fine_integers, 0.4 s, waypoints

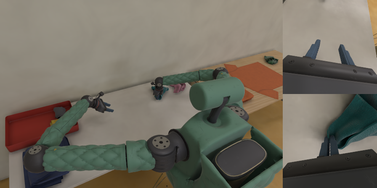R 800 -268 815, 4 -9 -100, 44 -89 9, 4. L 696 251 982, 1 -79 -61, -100 -1 0, 55. Base. Camera -257 600 1990, 64 -41 -65, -48 -88 9
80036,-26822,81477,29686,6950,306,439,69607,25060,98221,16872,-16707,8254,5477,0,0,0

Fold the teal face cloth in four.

79900,-26287,84650,30055,7058,88,366,69710,25041,98134,16889,-16695,8247,5477,4,-2,-4
